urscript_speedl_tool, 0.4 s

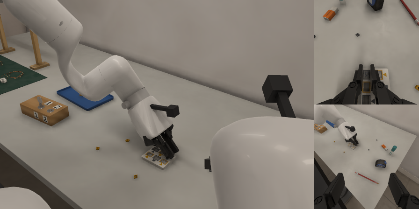R 148 282 332, -2 59 81, 100 1 2, 89. L 42 518 658, 56 71 -42, -60 0 -80, 16. Camera 556, 1 50 87, 100 -2 0

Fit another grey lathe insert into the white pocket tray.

speedl(in_tool([0.000, 0.000, 0.000, 0.00, 0.00, 0.00]), a=5) # right
rq_move(0) # right
speedl(in_tool([0.006, -0.001, -0.003, 0.03, 0.00, -0.03]), a=5) # left
rq_move(170) # left
